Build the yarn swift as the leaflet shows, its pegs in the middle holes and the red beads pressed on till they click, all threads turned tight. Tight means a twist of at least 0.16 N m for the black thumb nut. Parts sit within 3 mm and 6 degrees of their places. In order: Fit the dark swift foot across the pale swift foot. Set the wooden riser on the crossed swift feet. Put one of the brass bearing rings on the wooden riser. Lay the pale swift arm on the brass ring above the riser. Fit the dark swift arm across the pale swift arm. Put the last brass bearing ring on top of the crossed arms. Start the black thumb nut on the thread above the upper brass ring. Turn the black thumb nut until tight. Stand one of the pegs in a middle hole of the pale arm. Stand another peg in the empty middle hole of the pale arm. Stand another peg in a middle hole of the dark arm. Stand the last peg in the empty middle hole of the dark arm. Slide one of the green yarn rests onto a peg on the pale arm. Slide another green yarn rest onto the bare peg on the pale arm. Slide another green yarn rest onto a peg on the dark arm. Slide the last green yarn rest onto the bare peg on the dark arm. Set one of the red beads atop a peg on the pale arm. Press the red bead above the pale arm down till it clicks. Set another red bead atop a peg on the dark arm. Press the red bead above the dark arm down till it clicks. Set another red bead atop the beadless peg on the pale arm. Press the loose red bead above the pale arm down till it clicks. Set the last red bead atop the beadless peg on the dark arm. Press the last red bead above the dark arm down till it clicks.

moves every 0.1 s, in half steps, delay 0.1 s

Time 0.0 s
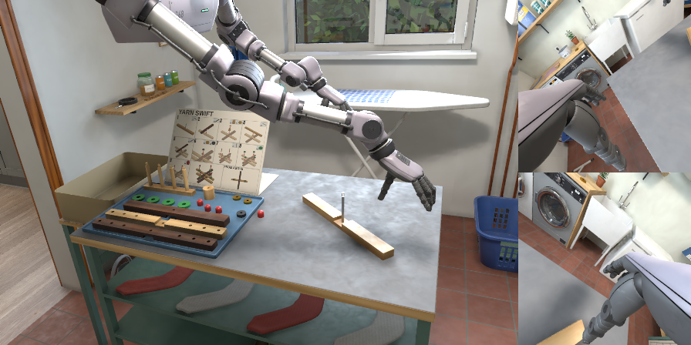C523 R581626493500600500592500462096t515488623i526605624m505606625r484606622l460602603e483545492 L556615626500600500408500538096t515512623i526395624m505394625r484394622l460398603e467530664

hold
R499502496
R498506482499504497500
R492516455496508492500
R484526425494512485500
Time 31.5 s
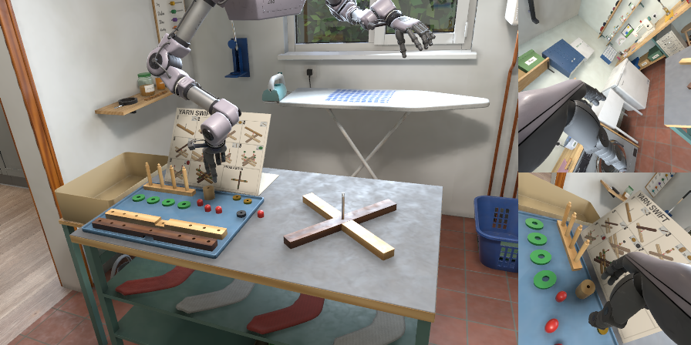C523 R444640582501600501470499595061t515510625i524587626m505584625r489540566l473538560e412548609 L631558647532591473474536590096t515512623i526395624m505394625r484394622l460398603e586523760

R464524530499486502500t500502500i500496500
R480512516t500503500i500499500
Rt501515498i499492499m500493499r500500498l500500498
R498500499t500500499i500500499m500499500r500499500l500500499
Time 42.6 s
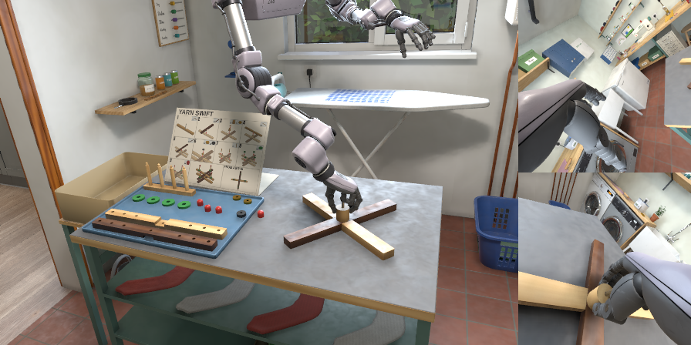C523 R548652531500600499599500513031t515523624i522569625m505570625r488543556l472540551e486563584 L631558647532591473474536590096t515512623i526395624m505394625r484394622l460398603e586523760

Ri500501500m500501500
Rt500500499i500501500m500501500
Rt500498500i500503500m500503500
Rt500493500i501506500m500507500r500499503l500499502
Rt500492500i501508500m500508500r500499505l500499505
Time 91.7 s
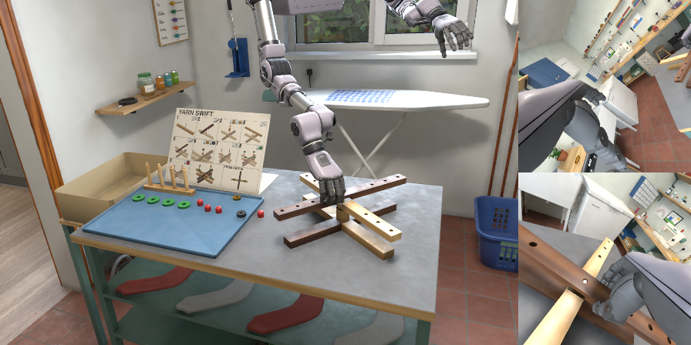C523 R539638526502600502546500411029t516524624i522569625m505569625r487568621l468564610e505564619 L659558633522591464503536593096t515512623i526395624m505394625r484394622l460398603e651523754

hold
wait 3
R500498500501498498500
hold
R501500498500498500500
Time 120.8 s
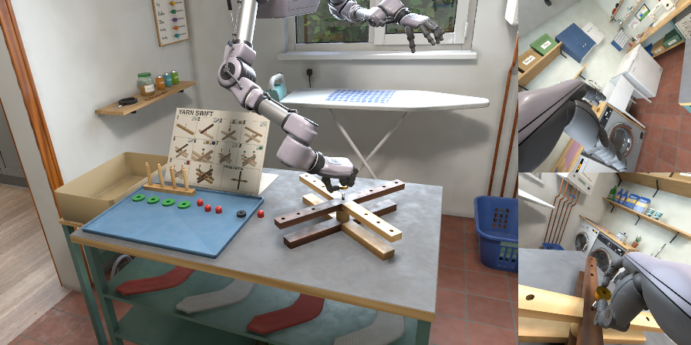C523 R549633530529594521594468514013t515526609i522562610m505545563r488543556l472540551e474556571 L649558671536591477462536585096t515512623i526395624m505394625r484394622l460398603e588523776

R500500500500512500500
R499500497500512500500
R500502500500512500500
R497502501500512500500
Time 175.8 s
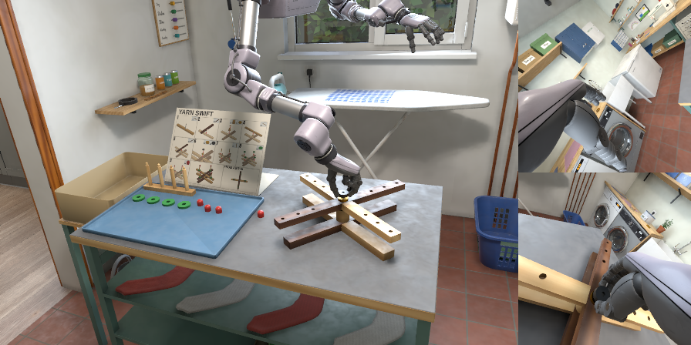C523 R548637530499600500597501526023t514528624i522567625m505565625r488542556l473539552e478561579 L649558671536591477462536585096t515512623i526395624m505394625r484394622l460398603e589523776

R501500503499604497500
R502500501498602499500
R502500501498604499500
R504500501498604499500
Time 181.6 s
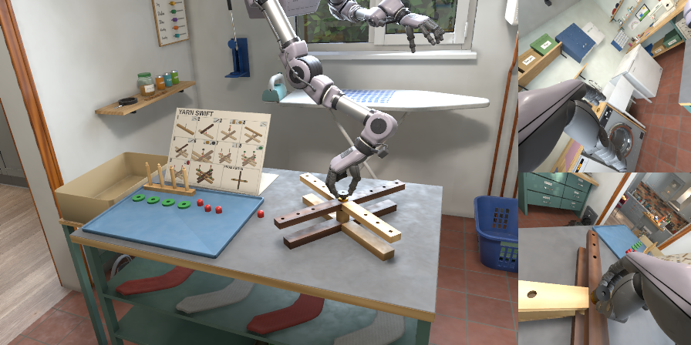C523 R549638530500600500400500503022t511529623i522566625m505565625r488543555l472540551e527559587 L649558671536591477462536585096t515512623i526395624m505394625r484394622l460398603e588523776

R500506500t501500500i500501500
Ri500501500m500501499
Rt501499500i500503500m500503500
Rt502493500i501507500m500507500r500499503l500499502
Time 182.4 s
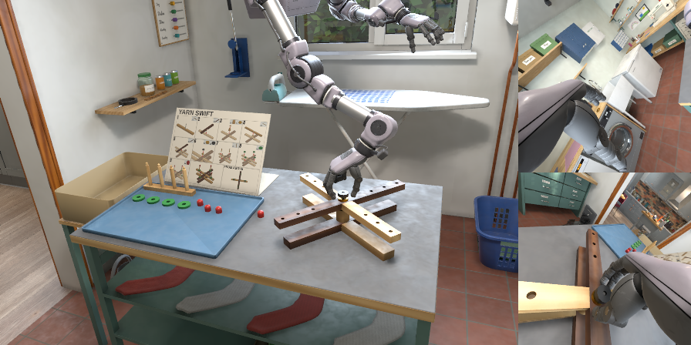C523 R549639530500600500400500504044t514517624i523577625m505575625r488542560l473539555e528558587 L649558671536591477462536585096t515512623i526395624m505394625r484394622l460398603e588523776

R500496500i500498500r500499504l500499503
R500478500
R498458499500498500500
R494452498500488500500
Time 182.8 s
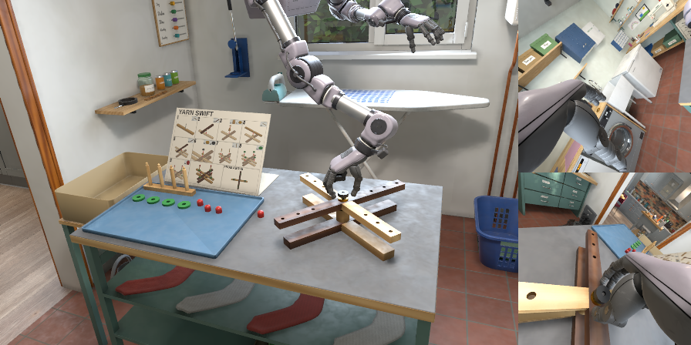C523 R549637530500600500400500505043t515518624i523576625m505575625r489540566l473538559e527559587 L649558671536591477462536585096t515512623i526395624m505394625r484394622l460398603e588523776

R489462496500478500500
R482478496500468500500
R479490493500464500500
R477498492500460500500
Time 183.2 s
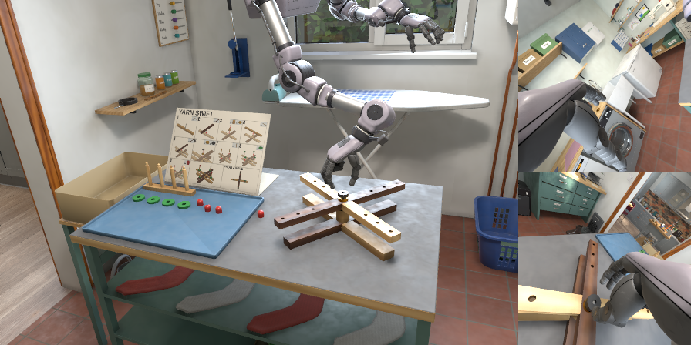C523 R547629529500600500400500494042t515518624i523575625m505575625r489540566l473538559e520563592 L649558671536591477462536585096t515512623i526395624m505394625r484394622l460398603e588523776

R480500491500460500500
R479500493500460500500
R479498493498460499500
R477498492498460499500
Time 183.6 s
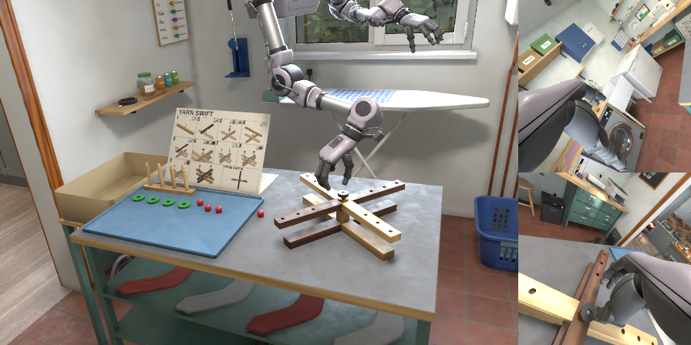C523 R543629528500600500406500466042t515518624i523575625m505575625r489540566l473538559e512566597 L649558671536591477462536585096t515512623i526395624m505394625r484394622l460398603e588523776

R477500492500460500500
R479498493500460500500
R479498493500460500500
R479500493500462500500
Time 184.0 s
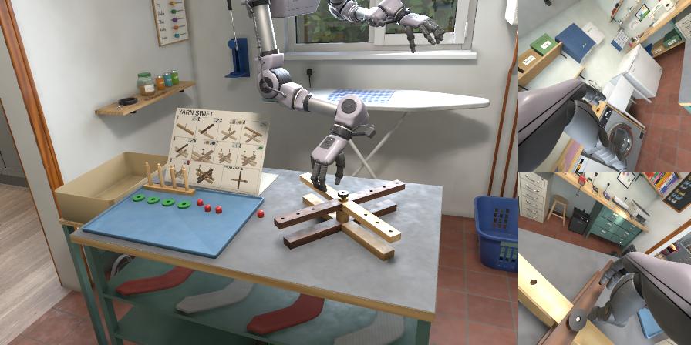C523 R538628526500600500422500437042t515518624i523575625m505575625r489540566l473538559e501569601 L649558671536591477462536585096t515512623i526395624m505394625r484394622l460398603e588523776

R479500493498460499500
R479498493498460499500
R477498492500460500500
R480498491500462500500
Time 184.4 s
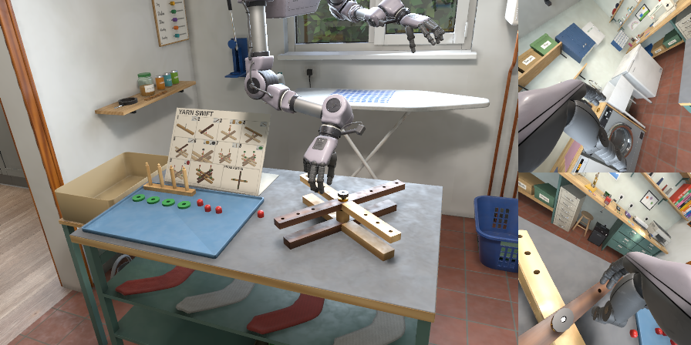C523 R533628524500600500443500418042t515518624i523575625m505575625r489540566l473538559e491569604 L649558671536591477462536585096t515512623i526395624m505394625r484394622l460398603e588523776

R479498493500462500500
R479500495500460500500
R477498492500460500500
R477498492498460499500
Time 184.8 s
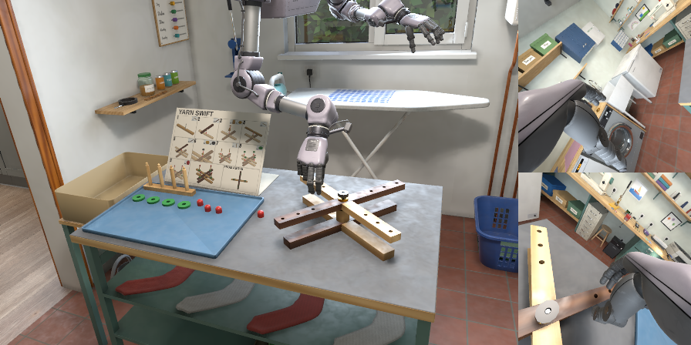C523 R529628523500600500468500405042t515518624i523575625m505575625r489540566l473538559e479568604 L649558671536591477462536585096t515512623i526395624m505394625r484394622l460398603e588523776

R480498491499460497500
R477500492501460498500
R477498492500460500500
R477498492500460500500
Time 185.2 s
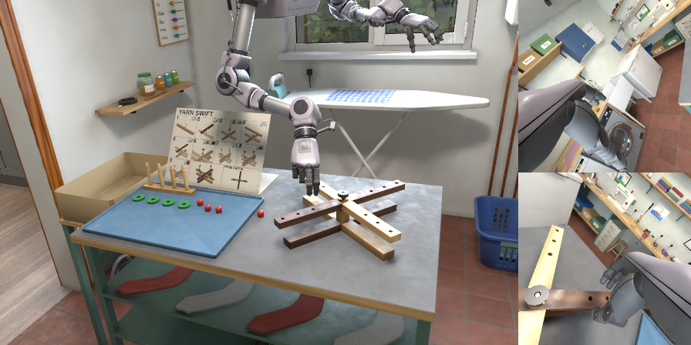C523 R524627521500600500497500400042t515518624i523575625m505575625r489540566l473538559e467565602 L649558671536591477462536585096t515512623i526395624m505394625r484394622l460398603e588523776

R479498493500460500500
R480498491500460500500
R477498492500460500500
R479498493501462498500
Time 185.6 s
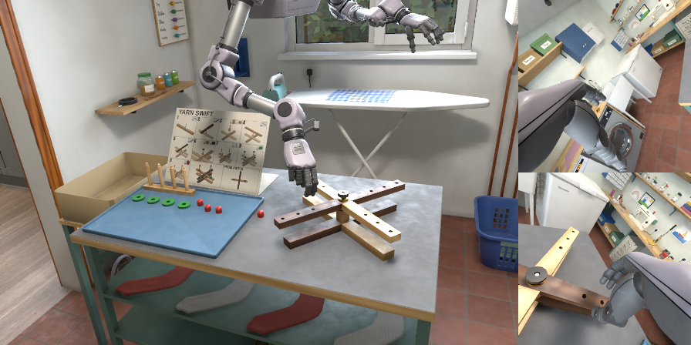C523 R520627519500600500526500403042t515518624i523575625m505575625r489540566l473538559e455559597 L649558671536591477462536585096t515512623i526395624m505394625r484394622l460398603e588523776

R479498495501462498500
R480498495500460500500
R479498499500460500500
R480498502500462500500
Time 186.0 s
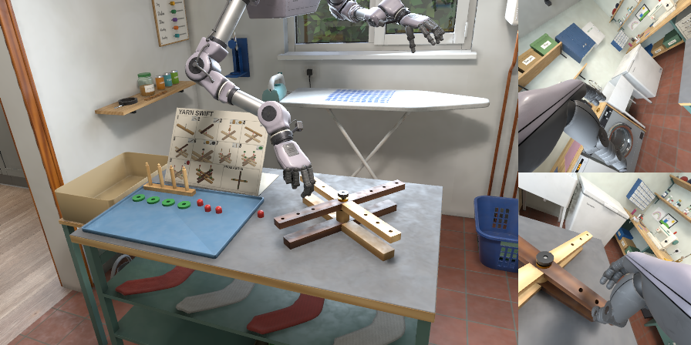C523 R516627518500600500552500415042t515518624i523575625m505575625r489540566l473538559e446551591 L649558671536591477462536585096t515512623i526395624m505394625r484394622l460398603e588523776

R480498504500462500500
R479498505500460500500
R480498508500460500500
R480498510500460500500
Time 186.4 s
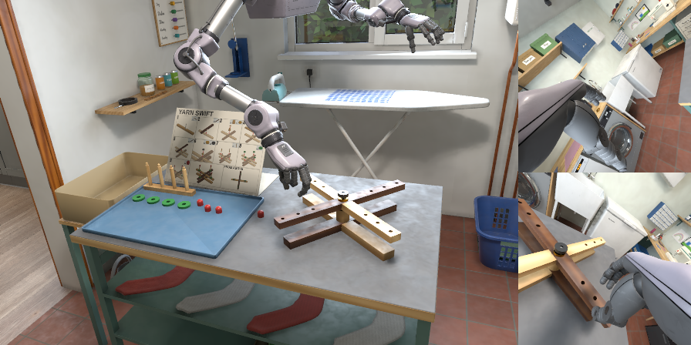C523 R511626519500600500574500433042t515518624i523575625m505575625r489540566l473538559e439543585 L649558671536591477462536585096t515512623i526395624m505394625r484394622l460398603e588523776

R480498510500460500500
R479498512500460500500
R480498510502460501500
R479498512502460501500
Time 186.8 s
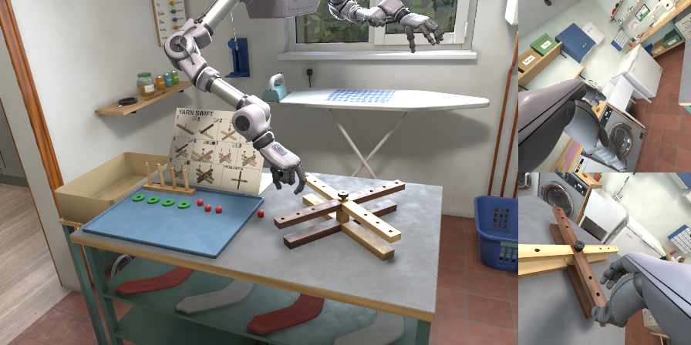C523 R507626521500600499590499456042t515518624i523575625m505575625r489540566l473538559e434534577 L649558671536591477462536585096t515512623i526395624m505394625r484394622l460398603e588523776

R480498510500460500500
R479500512500460500500
R482498511502458501500
R482498511502460501500
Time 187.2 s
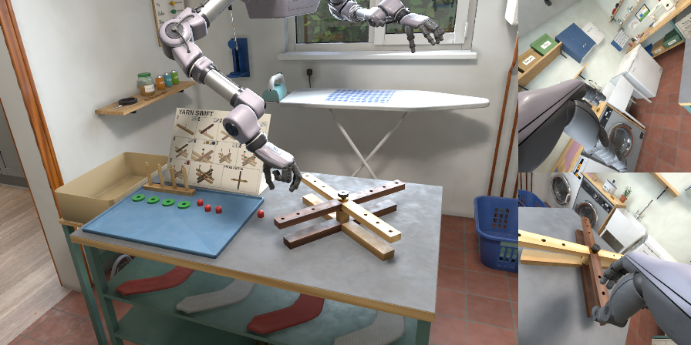C523 R503626523500600499599499484042t515518624i523575625m505575625r489540566l473538559e434525568 L649558671536591477462536585096t515512623i526395624m505394625r484394622l460398603e588523776

R482496511502460501500
R479498512502460501500
R482498511500458500500
R482498511500460500500
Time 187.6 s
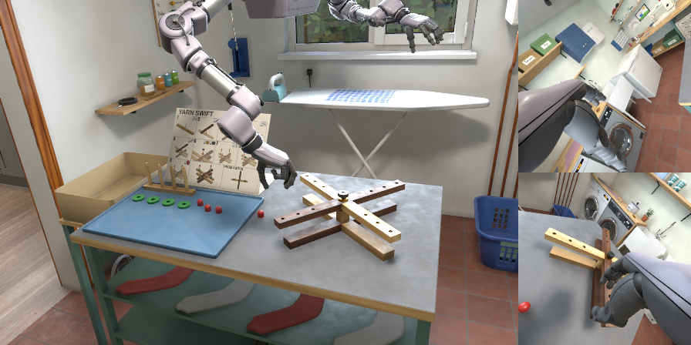C523 R499625526500600500599500513042t515518624i523575625m505575625r489540566l473538559e436520562 L649558671536591477462536585096t515512623i526395624m505394625r484394622l460398603e588523776

R479498512502460501500
R480498510502460501500
R482498511500460500500
R482500511500460500500
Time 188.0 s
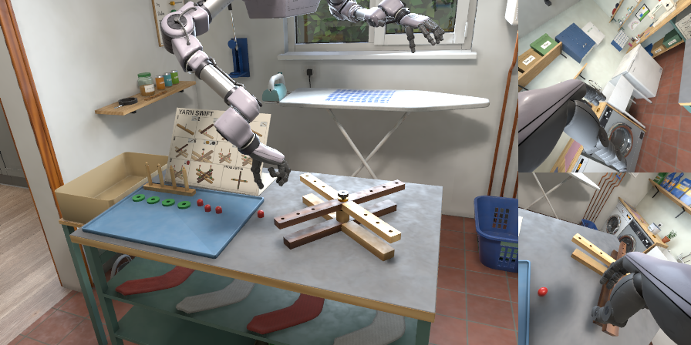C523 R495625528501600500591500541042t515518624i523575625m505575625r489540566l473538559e437521561 L649558671536591477462536585096t515512623i526395624m505394625r484394622l460398603e588523776

R479500512500460500500
R480498510502460501500
R480498510501460503500
R480498510499460502500
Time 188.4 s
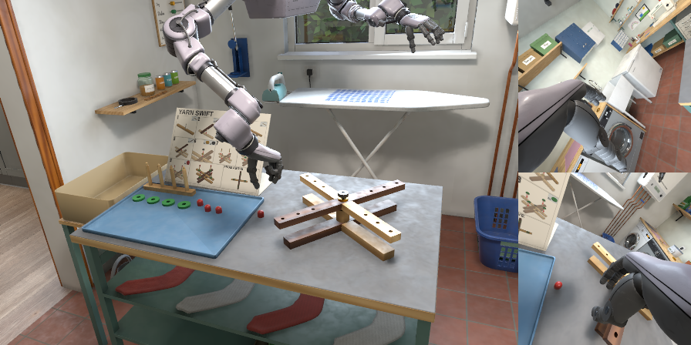C523 R491624530501600500576499565042t515518624i523575625m505575625r489540566l473538559e439523561 L649558671536591477462536585096t515512623i526395624m505394625r484394622l460398603e588523776

R479500512500462500500
R480498510500460500500
R482498511500460500500
R482498511499462502500
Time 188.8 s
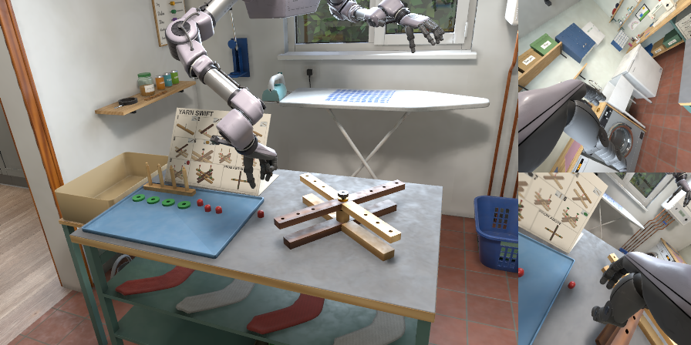C523 R487624532501600500557500582042t515518624i523575625m505575625r489540566l473538559e440526561 L649558671536591477462536585096t515512623i526395624m505394625r484394622l460398603e588523776

R482500511499464502500
R487500508500470500500
R490498505500476500500
R495498502
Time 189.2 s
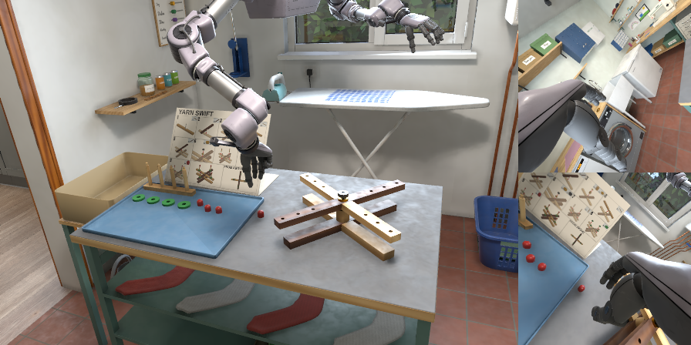C523 R483624534501600500531500595042t515518624i523575625m505575625r489540566l473538559e441528562 L649558671536591477462536585096t515512623i526395624m505394625r484394622l460398603e588523776

hold
R499500502
hold
B499500499
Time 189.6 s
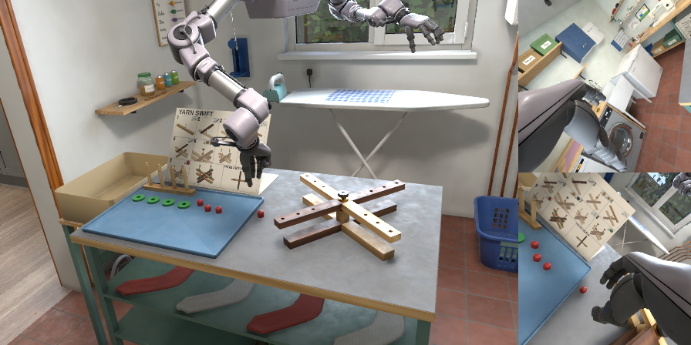C523 R482624535501600500526500597042t515518624i523575625m505575625r489540566l473538559e441528563 L649558671536591477462536585096t515512623i526395624m505394625r484394622l460398603e588523776

B494502491
B484506477
B473512459
B463516445
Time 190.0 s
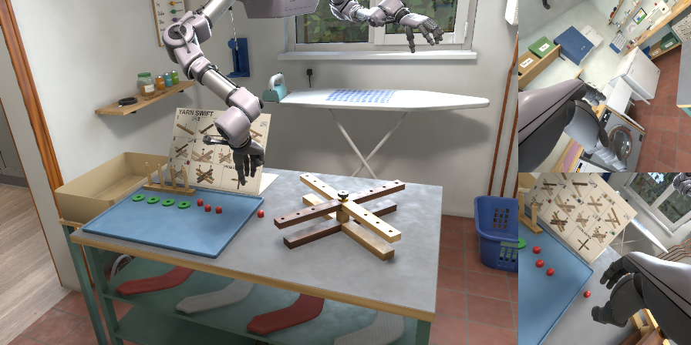C523 R474624539501600499530500595042t515518624i523575625m505575625r489540566l473538559e437528567 L647558669535591476465536586096t515512623i526395624m505394625r484394622l460398603e590523777

B456519434
B452520429
B452521429
B455520434
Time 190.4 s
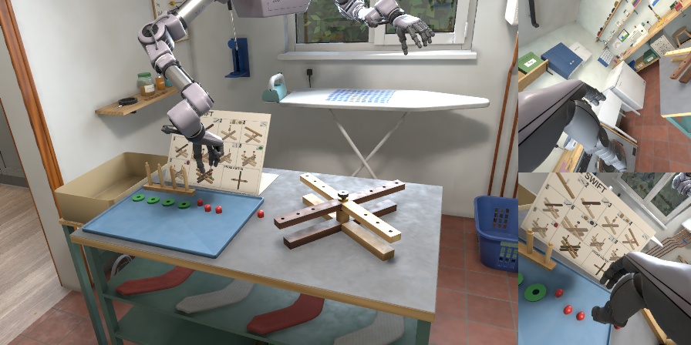C523 R441624568500600500547500588042t515518624i523575625m505575625r489540566l473538559e411528599 L635558662530591470482536592096t515512623i526395624m505394625r484394622l460398603e599523778

B460518441
B469513454
B480508470
B492503487
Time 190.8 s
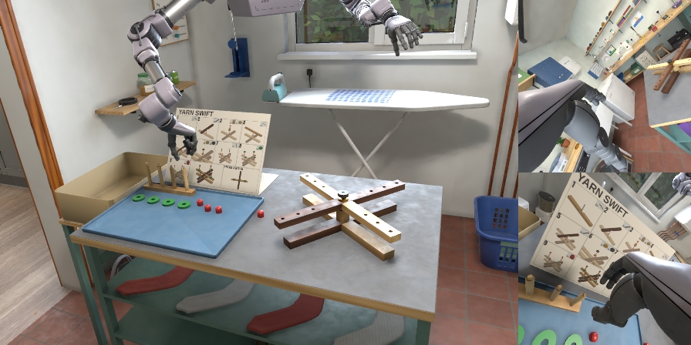C523 R418624596501600499561500579042t515518624i523575625m505575625r489540566l473538559e392528634 L625558658525591466497536593096t515512623i526395624m505394625r484394622l460398603e608523779

hold
hold
hold
hold
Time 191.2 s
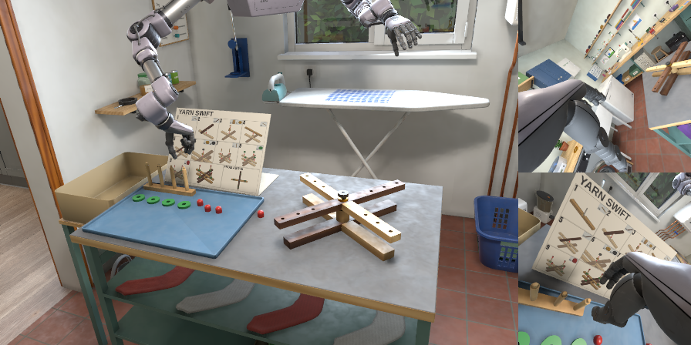C523 R417624597500600499561500579042t515518624i523575625m505575625r489540566l473538559e390528639 L624558657524591465498536593096t515512623i526395624m505394625r484394622l460398603e609523778

hold
R497524501t500501500i500499500m500498500
R495548502t500504500i500496500m500495500
R498564506
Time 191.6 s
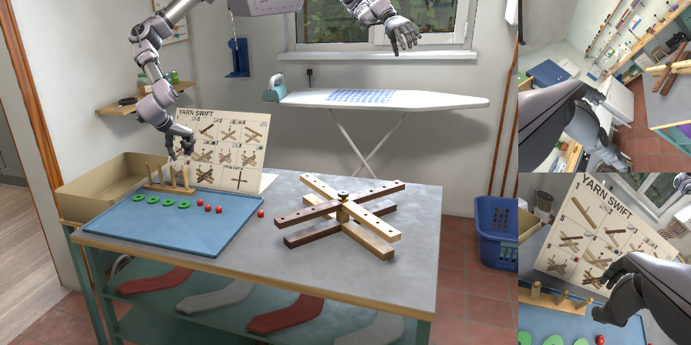C523 R417627597500600499562500579041t515518624i523575625m505574625r489540566l473538559e391530639 L624558657524591465498536593096t515512623i526395624m505394625r484394622l460398603e609523778

R497564503i500496500m500496500
R497564501t500503500i500497500
R500562500i500499500
R502550501t501516497i499493499m500492498r500500498l500500499
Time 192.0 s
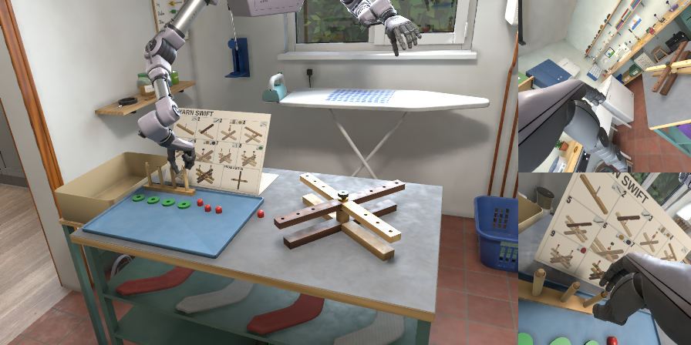C523 R416640598501600500562500579032t515523624i523570625m505569625r489540566l473538559e402543641 L624558658524591465498536593096t515512623i526395624m505394625r484394622l460398603e609523778

R500538500t500500501i500499500m500500501r500499500l500500501
R500522500t500504500i500498500m500498500r500499500l500500501
Rt500494502i500503501m500504501r500500501
hold
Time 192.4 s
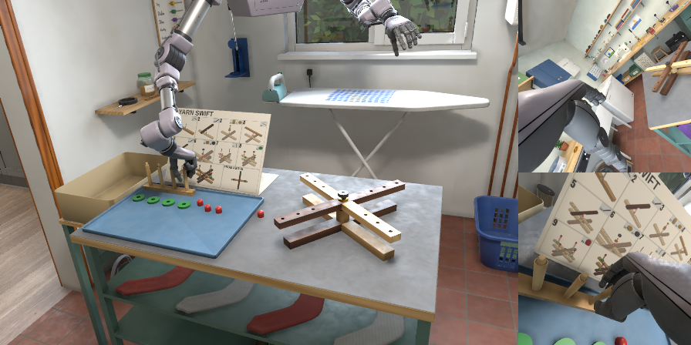C523 R417647598501600500561500579023t515528624i522567625m505567625r489540566l473538560e410549639 L624558658524591465498536593096t515512623i526395624m505394625r484394622l460398603e609523778

hold
Rt500503500i500498500m500498500
Rt500507500i499495500m500494500
Ri499492500m500490500
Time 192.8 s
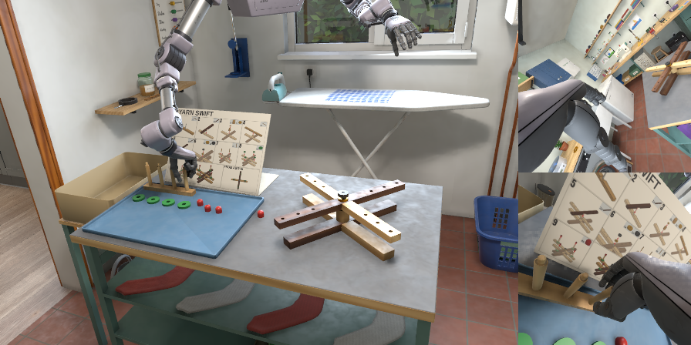C523 R416647598500600499561500579026t515527625i522568625m505568626r489540566l473538560e410549639 L624558658524591465498536593096t515512623i526395624m505394625r484394622l460398603e609523778

Rt500506500i499495500m500494500
Rt500505500i499494500m500494500
Rt500503499i500498499m500498499
Rt500509497i500495498m500495498r500500498l500500498
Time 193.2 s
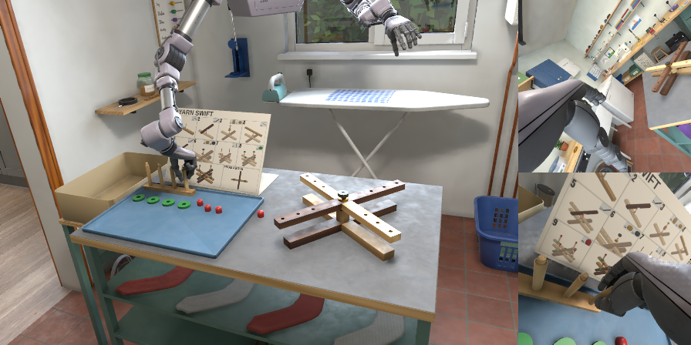C523 R416647598500600499561500579011t515534625i522561626m505560626r489540566l473538560e410549639 L624558658524591465498536593096t515512623i526395624m505394625r484394622l460398603e609523778

Rt501514495i499493498m500493497r500500497
R500496500t501511497i500495499r500500497l500500497
R499478497r500500497
R501458498t500509497r500500497l500500498
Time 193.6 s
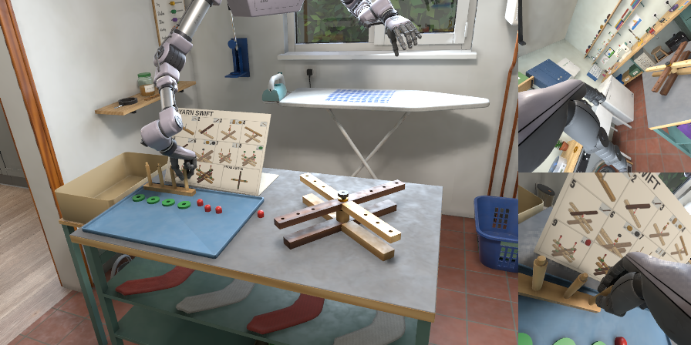C523 R416647598500600499561500579006t516537624i521557625m505558625r489540563l473538557e410549639 L624558658524591465498536593096t515512623i526395624m505394625r484394622l460398603e609523778

R508442496r500500497l500500498
R523438495502504501500t500511496r500500497l500500498
R556452485502508501500t501512495i500495498m500492496r500501497l500500498
R586470477501512498500t501514495i500494498m500491496l500501498
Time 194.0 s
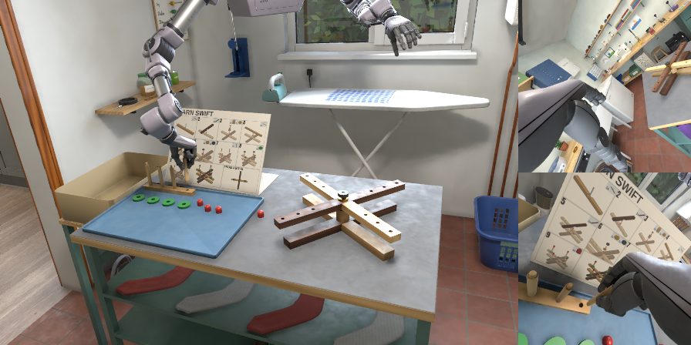C523 R419635597499600500563501578005t515537624i521557625m505558625r489540559l473538554e401542641 L624558658524591465498536593096t515512623i526395624m505394625r484394622l460398603e609523778

R605480473501512498500t501511496i500495498m500492496r500501498l500501498
R605480471501514498500t500508497i500497499m500493497r500501498l500501498
R603482470500514500500r500501499
R603482470498514499500r500502499l500501499
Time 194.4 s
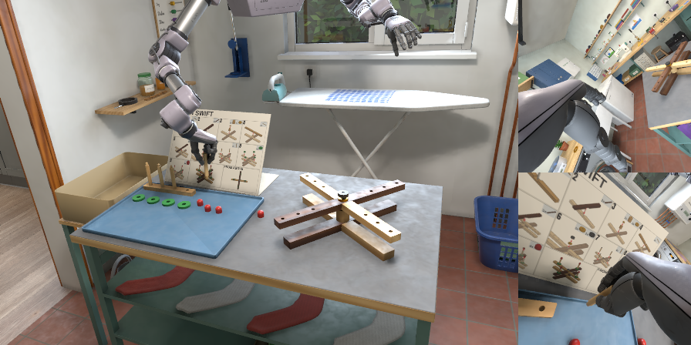C523 R438631592500600500569500573005t515537623i521557624m505558625r488541556l473539552e405546641 L624558658524591465498536593096t515512623i526395624m505394625r484394622l460398603e609523778

R605482471498514499500m500494497
R604482468501514498500
R606482469501512498500
R605482471498512499500
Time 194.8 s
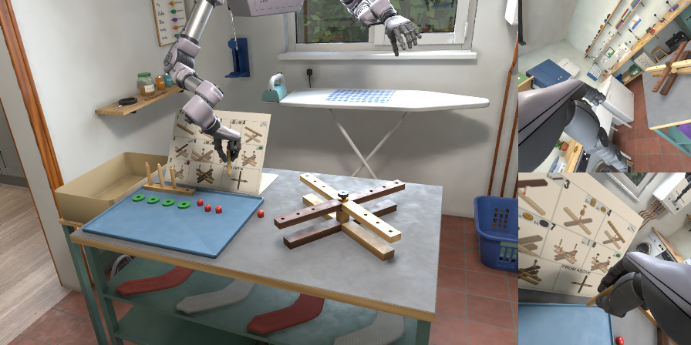C523 R459627586500600500576500565006t515537623i521557624m505558625r488543555l472540551e418554639 L624558658524591465498536593096t515512623i526395624m505394625r484394622l460398603e609523778

R605482473498514499500
R601482471500514500500
R603482470500514500500
R606480469500514500500
